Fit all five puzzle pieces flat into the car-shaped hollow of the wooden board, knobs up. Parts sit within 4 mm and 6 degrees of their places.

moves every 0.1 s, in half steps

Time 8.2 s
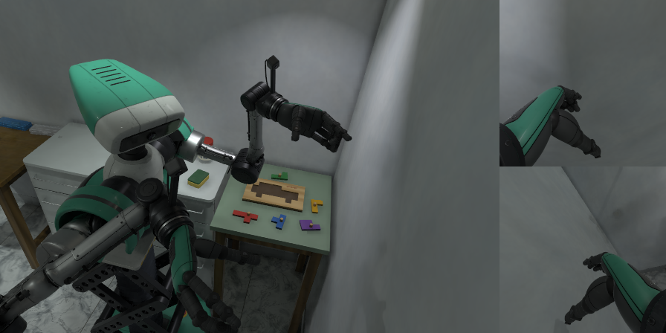C537 R506614327593523471472492404096t515488623i521606624m504606625r487607622l472604602e407642323 L547597408516504401401495484081t515512623i517394624m504437613r486430618l473417609e514675481

Li498500500m502520465r504531452l505544455
Lm501505485r502507473l503515461
Lm500502493l501500480
Lm500500496r500500495
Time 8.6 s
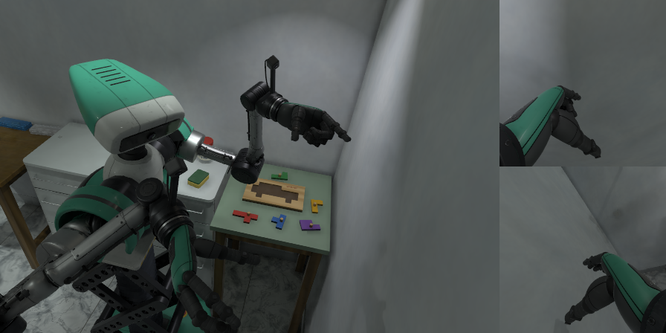C537 R506614327593523471472492404096t515488623i521606624m504606625r487607622l472604602e407642323 L547597408516504401401495484072t515512623i516395624m506456578r490460571l478461563e514675481

L501510508t500495501i500505501m500500497r500499495l501500496e504506518
L501528526502502498500t500490501i500510501l500500498e508520553
L503552548505506491500t500488501i500511501e509534596
L508570568512512485500t500487500i500513500e498550623
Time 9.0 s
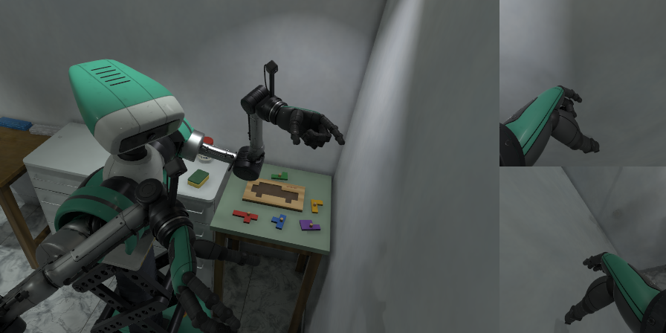C537 R506614327593523471472493404096t515488623i521606624m504606625r487607622l472604602e407642323 L547602413515505401401498485058t515503624i516404625m506456575r490459566l479461560e516678491

L509584578520518478500t500488500i500513500e481564621
L507582578525522471500t500487500i500513500
L506582574527524469500t500486500i500513500
L508580574526524467500t500488500i500512500
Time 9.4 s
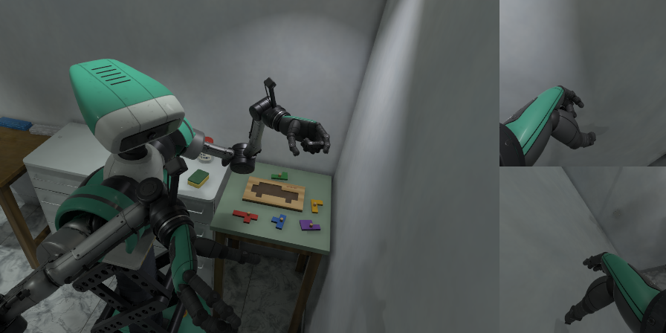C537 R506614328593523471472492404096t515488623i521606624m504606625r487607622l472604602e407642323 L549620429504519402402518500034t515487624i516421625m506456575r490459566l479461560e510692514

L508580574526524467500t500490500i500512500
L506580574526524467500t500492500i500504500
L506580574527526469500t500498500i500504500
L506580574527526469500t500497500i499502500
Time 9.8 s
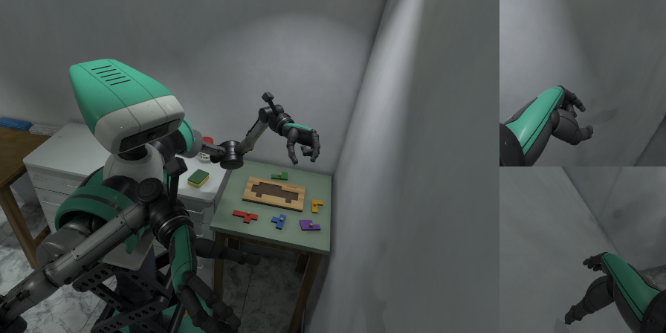C537 R506614327593523471472492404096t515488623i521606624m504606625r487607622l472604602e407642323 L550638444494538408410538521019t515477624i516430625m506457575r490459566l479461560e499700531

L506580572526524467500i500503500
L506580572526524467500t501488497i501511497m500500498r500500498l500500498e461524527
L508580572527524469500t500499500i500501500m500500499r500501500l501500500
L506580572527524469500t500493498i500507498m500500499r500500499l500500499
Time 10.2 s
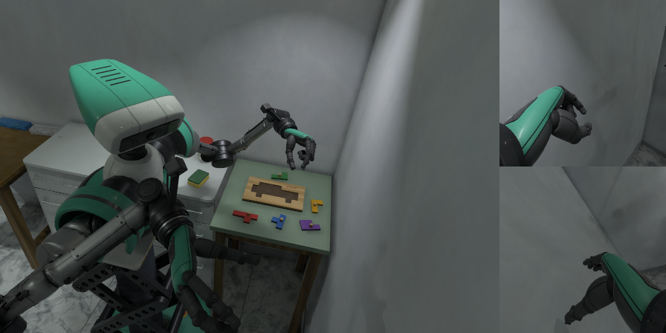C537 R506614327593523471472492404096t515488623i521606624m504606625r487607622l472604602e407642323 L551655460491556418426552543008t516470623i516437624m506457573r490460565l479461558e490705538

L506580572528524467500t499504501i499495501m500500501r500500501l500500501
L506582572528526467500i499496501
L504582570529526469500
L504582570527524469500
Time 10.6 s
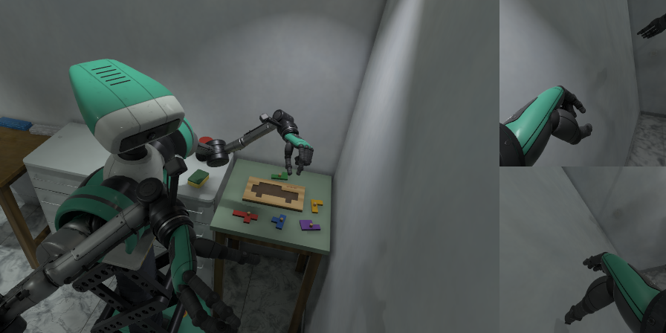C537 R506614327593523471472492404096t515488623i521606624m504606625r487607622l472604602e407642323 L552673475493573432449556565014t515473624i515433625m506457574r490460566l479461559e484707542

L504582570527524469500
L504582570528524467500
L504582570528524467500e481492524
L504582570529524469500e479490527
